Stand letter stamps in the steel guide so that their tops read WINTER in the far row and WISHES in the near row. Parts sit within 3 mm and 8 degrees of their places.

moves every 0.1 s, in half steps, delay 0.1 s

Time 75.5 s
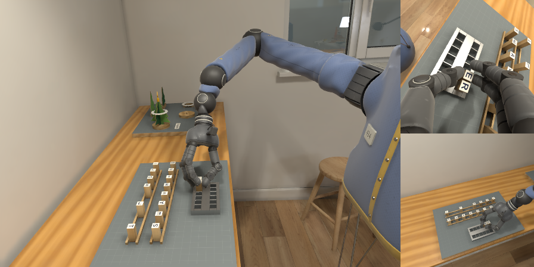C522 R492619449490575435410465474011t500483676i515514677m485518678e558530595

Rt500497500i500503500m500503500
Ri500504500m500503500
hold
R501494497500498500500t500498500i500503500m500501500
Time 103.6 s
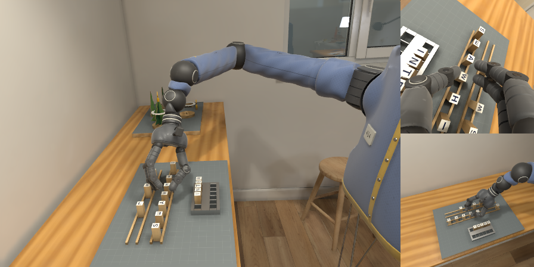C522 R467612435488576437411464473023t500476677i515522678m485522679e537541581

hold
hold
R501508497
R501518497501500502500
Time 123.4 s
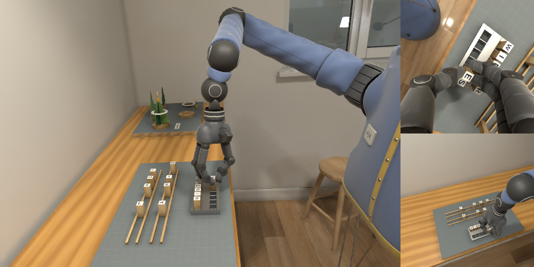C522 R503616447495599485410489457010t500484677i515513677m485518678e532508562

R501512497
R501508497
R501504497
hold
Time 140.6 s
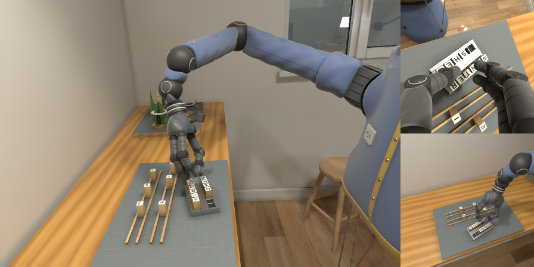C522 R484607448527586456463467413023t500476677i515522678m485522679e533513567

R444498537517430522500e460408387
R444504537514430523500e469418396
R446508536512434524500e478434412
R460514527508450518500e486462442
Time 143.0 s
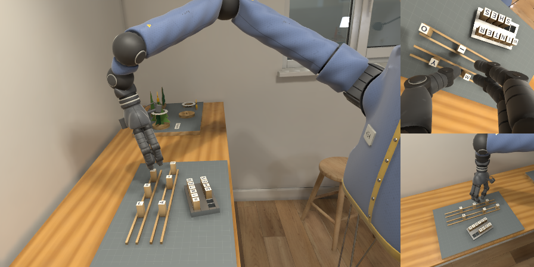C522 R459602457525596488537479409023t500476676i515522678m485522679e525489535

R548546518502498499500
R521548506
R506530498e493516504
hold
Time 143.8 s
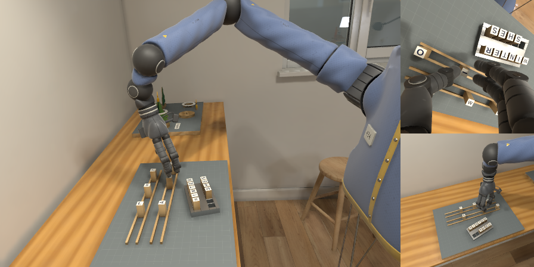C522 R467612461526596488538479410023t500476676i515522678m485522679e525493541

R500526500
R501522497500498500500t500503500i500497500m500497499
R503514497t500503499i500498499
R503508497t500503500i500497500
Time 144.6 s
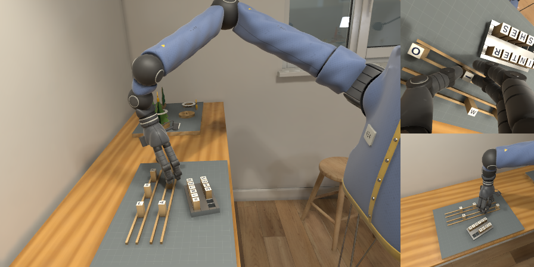C522 R467619461527596489541478411016t500480676i515519678m485519678e523497541

Rt500503500i500495500m500496500
Rt500504500m500496500
Rt500499500i500499500m500501500
Rt500501499i500499499m500499499
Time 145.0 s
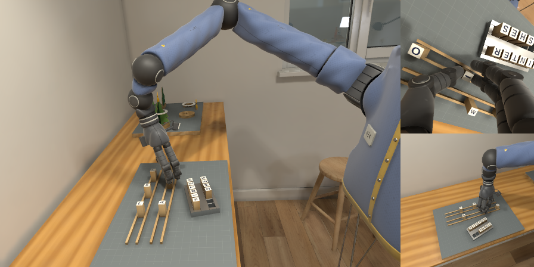C522 R467619461527596489541478411012t500482676i515515678m485517678e523497541

Rt500502499m500498499
Rt500503499i500499499m500497499
Ri500499500
hold
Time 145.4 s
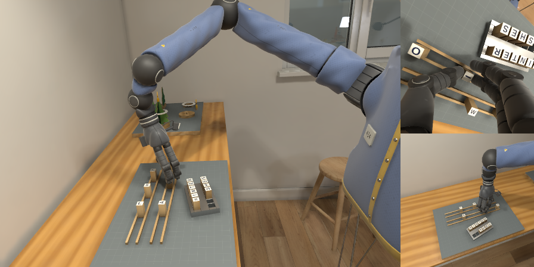C522 R467619461527596489541478411011t500482676i515514677m485517678e523497541

hold
R501476497
R505452494500504500500
R520426483501520502500e526474517
R536414470500538500500e534486540
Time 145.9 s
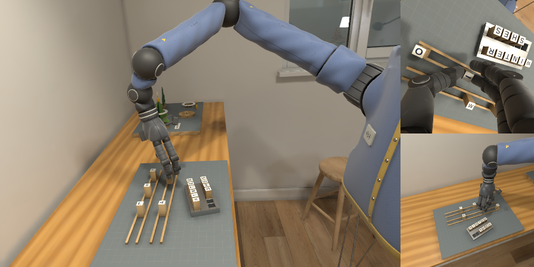C522 R469610459525596487535478409011t500482676i515513677m485517678e527493543

R550432459500554500500e528520562
R556462453500564500500e522542569
R556480451497568499500e520542563
R557488448497568499500e517538553
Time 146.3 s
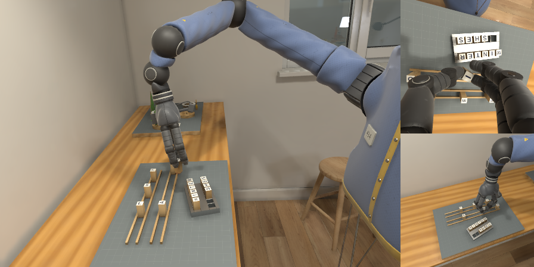C522 R480600450516596477491479403011t500483676i515513677m485517678e533498556

R558494446497568499500
R558500446497566499500e498558539
R557502448497566499500e490558526
R553514450498566501500e483552512
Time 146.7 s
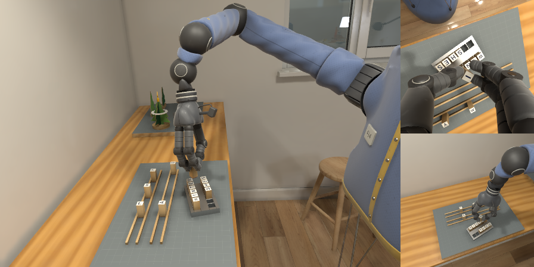C522 R492600439503596472445478419011t500483676i515513677m485517678e533507563

R551536450498564501500
R543554457497552499500
R524554476497526499500
R506544494
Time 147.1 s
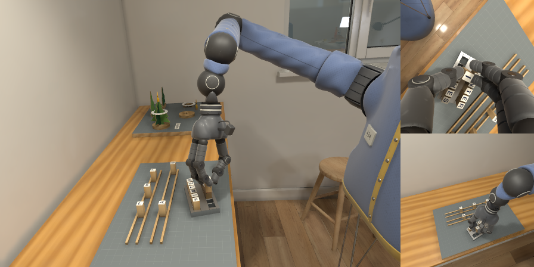C522 R500610431492596472420477444011t500483676i515513677m485517678e527514560

R500524500500500500500
R502506499
R503498497
hold
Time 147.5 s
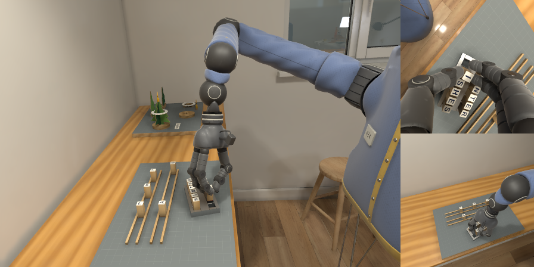C522 R500613431493596472420477444011t500483676i515513677m485517678e526517560

hold
hold
R501498502500496500500
R501500504499490498500
R503502503499490498500
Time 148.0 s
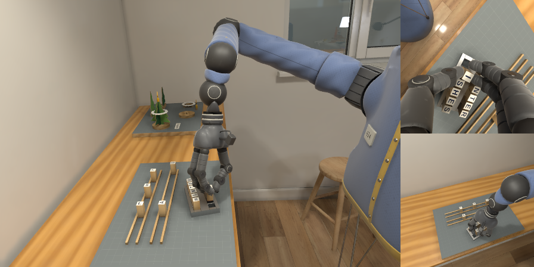C522 R500613431493596471421477442011t500483676i515513677m485517678e526517561

R503502501500494500500
R502504499
R502508499
R501514497e498506501
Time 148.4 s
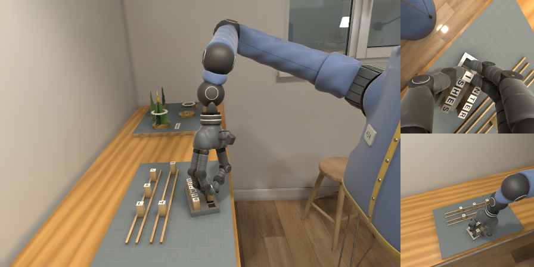C522 R500615432495596471424478439011t500483676i515513677m485517678e526519561

R501516497
R501514497m500497499
R502510499
hold
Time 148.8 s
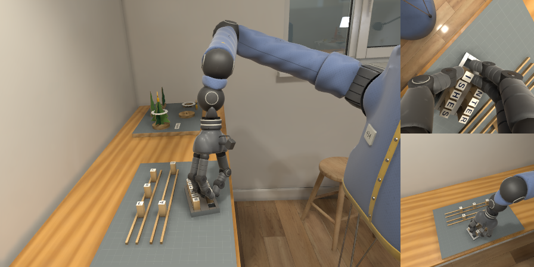C522 R500618432495596471424478439011t500483676i515513677m485517678e525520561

hold
hold
R503498497t500501500m500498500
Rt500501500m500499500
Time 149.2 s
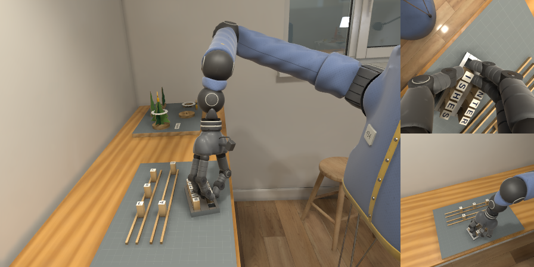C522 R500618432495596471424478439011t500483676i515513677m485517678e525520561

Rt500498500i500502500m500502500
Rt500497500i500503500m500503500
hold
Ri500505500m500501500
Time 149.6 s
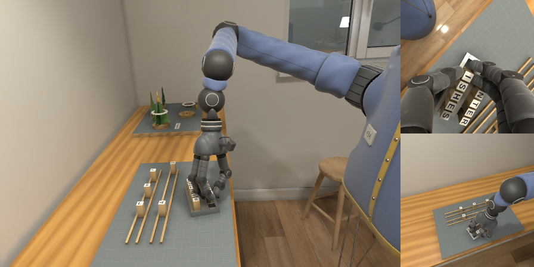C522 R500619432495596471424478439015t500480676i515515677m485519678e525520561

Rt500499500
R502496499i500504501
R502478499
R500458500502496499500t500498501i500503501m500502500
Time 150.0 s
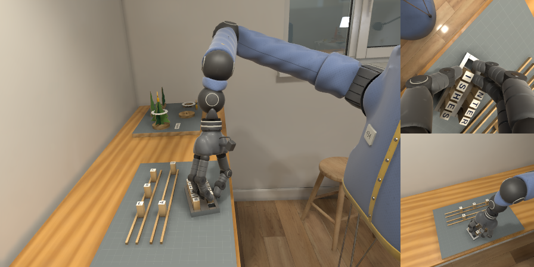C522 R500618432495596471424478439018t500479676i515519678m485520678e526519561

R487450504502472499500
R471454509503448501500t500498500i500502500e508480499
R461470515503434501500e501480491
R457486516503426501500t500499500e491482478
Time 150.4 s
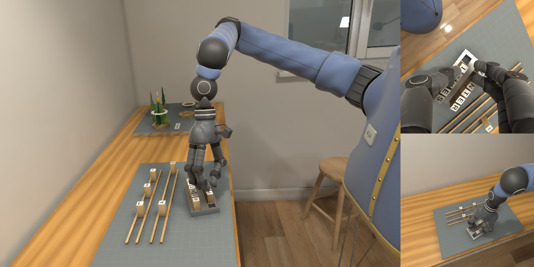C522 R496608434502596472442478421022t500477677i515522678m485522678e527514560

R454492515503424501500e485476467
R454494515503424501500e482470455
R456494514501424502500e479466446
R456496514501424502500e477460436
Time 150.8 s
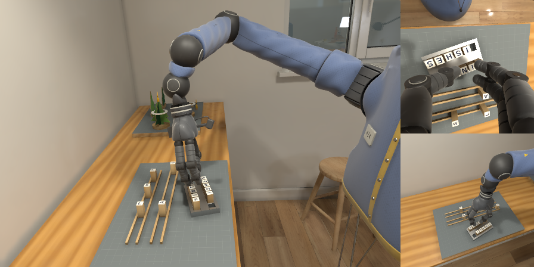C522 R487608437515596477488479403023t500476677i515522678m485522678e524509554

R454496515503424503500
R454498513503424503500
R456498512501424504500e484442409
R454498513501424504500e496422396
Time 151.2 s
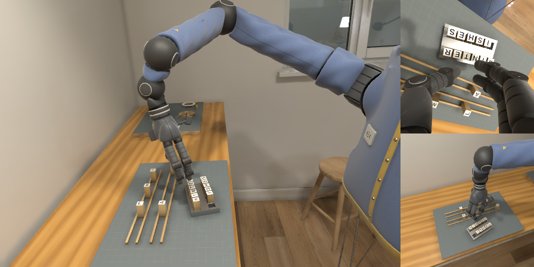C522 R477607441525596488542478412023t500476677i515522678m485522678e520500538

R454496513501424504500e497430392
R453498511501422504500e493450397
R450502514501418504500e492462402
R448502514501416504500e496466403
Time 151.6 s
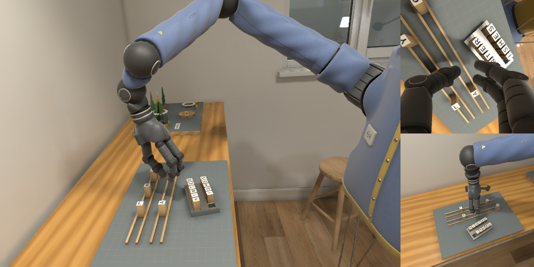C522 R465607445526597504588479457023t500476677i515522678m485522678e519484511

R449504512501416502500e495480418
R451506509499418503500e493488433
R456510508499424503500e496490447
R470514505501442504500e495500466
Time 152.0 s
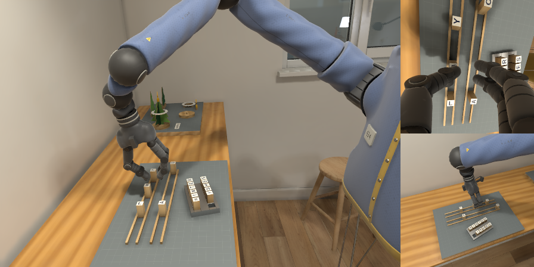C522 R453609448518597517597479516023t500476677i515522678m485522678e519479496

R482514502501464504500e490512488
R494508500501484502500e489514499
R500500500
hold
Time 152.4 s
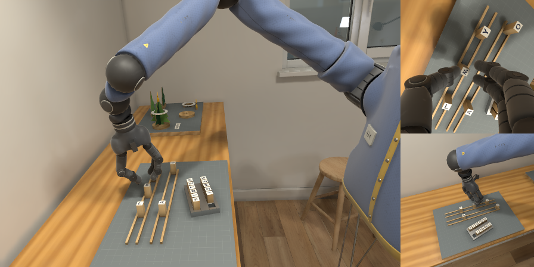C522 R449611449513597521590480538023t500476677i515522678m485522678e518480495

hold
R503512495
R503526495501500502500
R501530497
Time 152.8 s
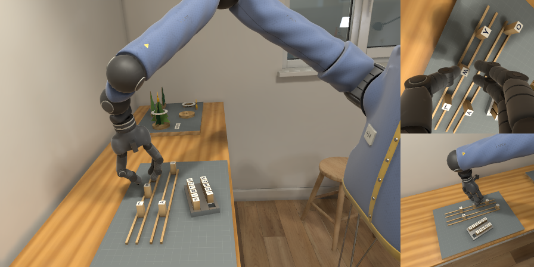C522 R449614449513597521591480538023t500476677i515522678m485522678e517482495

R502522499t500503500i500497500m500497500
R502516499t500503499i500497499m500498499
R501510497t500503500i500497500m500497500
R501504497t500503499i500498499
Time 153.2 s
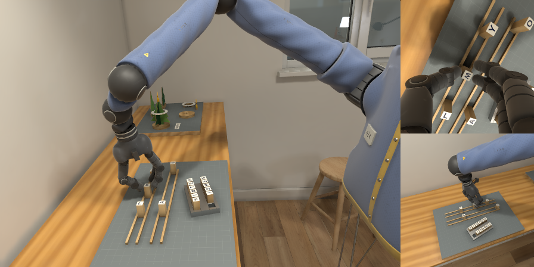C522 R449619449512597521591481538019t500479676i515520678m485520678e516484496

Rt500501500i500499500
Rt500502499i500498499m500498499
Rt500502500i500498500m500497500
Rt500504500i500496500m500495500
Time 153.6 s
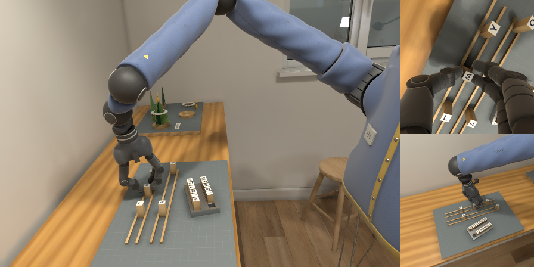C522 R449619449512597521591481538015t500481676i515518677m485518678e516484496

Rt500503501i500497501
Rt500498501i500497501m500501500
Rt500501499i500501500m500498499
Rt500503498i500500499
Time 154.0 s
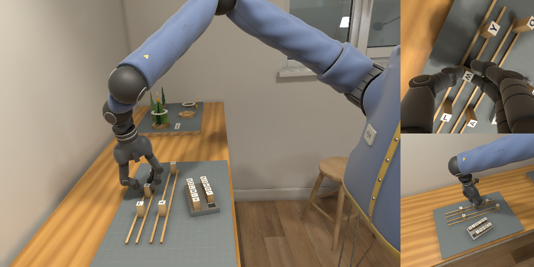C522 R449619449512597521591481538013t500481677i515515678m485517678e516484496

Rt500505498i500499499m500496499
Rt500504499m500496499
Rm500495499
hold
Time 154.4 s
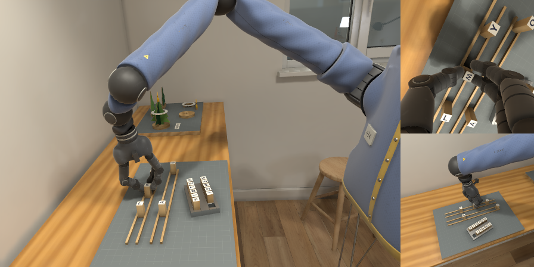C522 R449619449512597521591481538010t500483676i515514677m485517678e516484496

R503494497
R503478497
R505460496502506499500
R518442492500528500500
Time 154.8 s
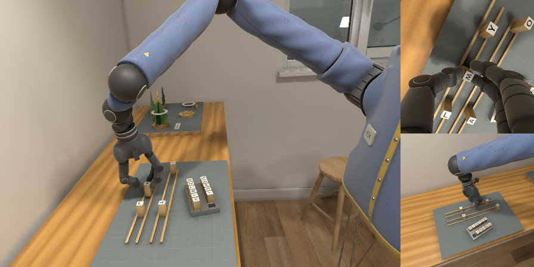C522 R449615449512597521591481536010t500483676i515514677m485517679e517482496

R535436485500554500500
R548450485500574500500e508504544
R555470481500586500500e500520561
R556482478499588498500e496534575
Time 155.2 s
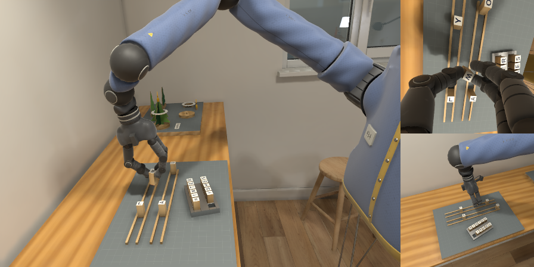C522 R459605445520597512597482487010t500483676i515514677m485517679e519482506

R556488478499586498500e497540583
R554492479499582498500e498546587
R552494479497578499500e501548588
R550496480497576499500e504550587
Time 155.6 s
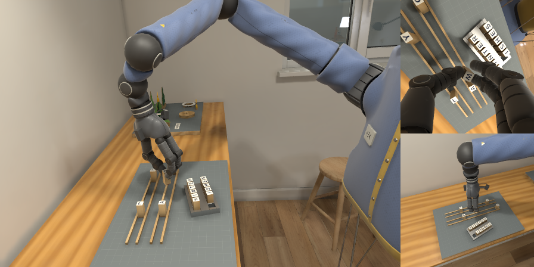C522 R470603441523597498572482433010t500483676i515514677m485517679e520490525

R550498480497576499500e508552584
R550498478497576499500e508554579
R550498478497576499500e512552576
R551498475497576499500e514548569
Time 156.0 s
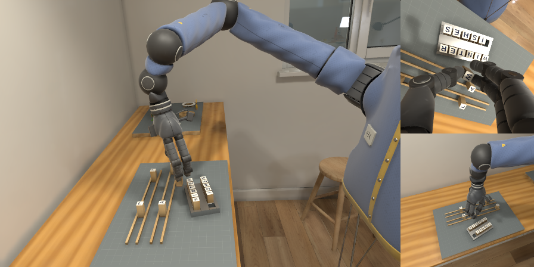C522 R481603436518597485524481405010t500483676i515514677m485517679e522500542

R551500475497576499500e515542560
R548500474498576501500e512538551
R547500475498576501500e509534541
R547502475497574499500e508524531
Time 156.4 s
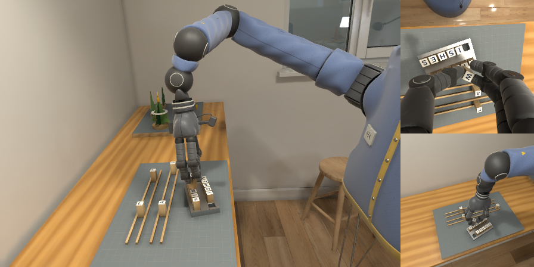C522 R491603431506597477468480407010t500483676i515514677m485517679e524507552

R547504475497572499500e504516520
R543512476498570501500e498512507
R540524479498568501500e492510496
R529534485497546499500e487520494
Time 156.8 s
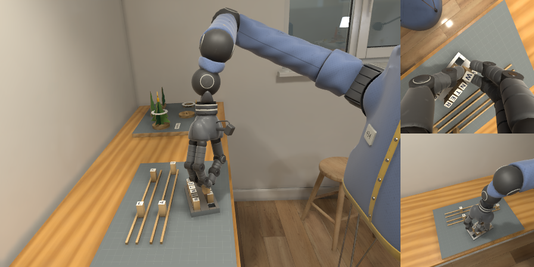C522 R499607427493597476426479437010t500483676i515514677m485517679e524508552

R514538491499520498500
R503530497
R501516497
hold
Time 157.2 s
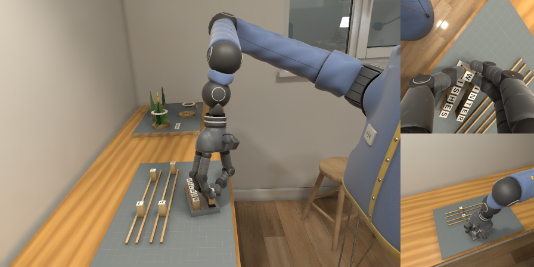C522 R501613426492597477420480444010t500483676i515514677m485517679e521512551

hold
hold
hold
R499502503499496503500
R500504506499492503500
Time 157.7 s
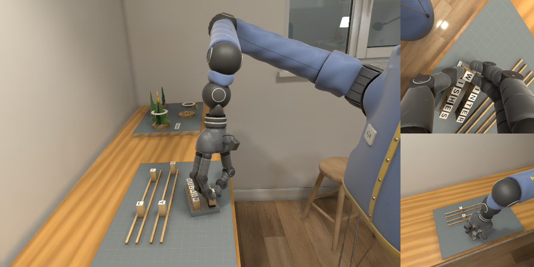C522 R501613426491597477420479443010t500483676i515514677m485517679e522512552

R501508504
R502510499
R501514497
R501516497
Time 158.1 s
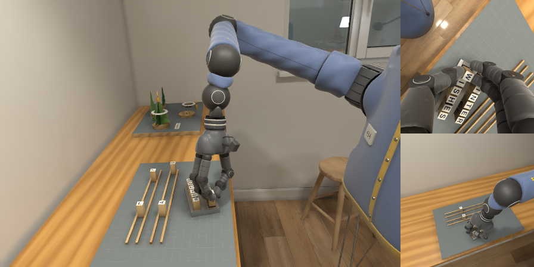C522 R501616427491597476422478441010t500483676i515514677m485517679e521515552

R501512497
R501508497
hold
hold
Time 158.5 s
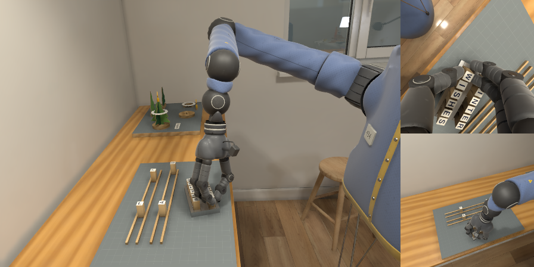C522 R501619427492597476422478441010t500483676i515514677m485517679e520516552

hold
R504498499t500501500m500497499
R504500499t500501500m500499500
Rt500499500i500502500m500502500
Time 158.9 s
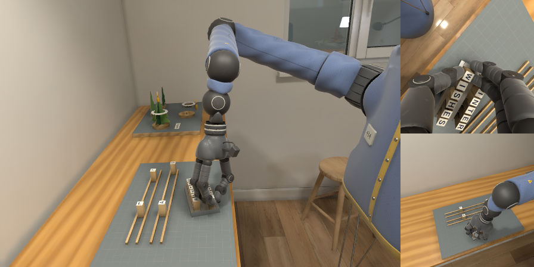C522 R501619427491597476422478441011t500482677i515514677m485517679e520516552

Rt500497500i500503500m500503500
Rt500496500i500504500m500503500
hold
Ri500503501m500502500
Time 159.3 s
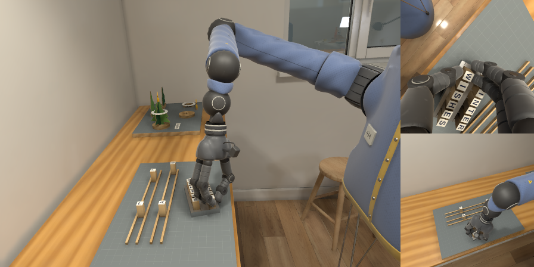C522 R501619427491597476422478441017t500479677i515517677m485520679e520517552

hold
R502486499
R504466499i500501500e513480506
R503436503498500501500t500492500i500508500m500507500e526466517
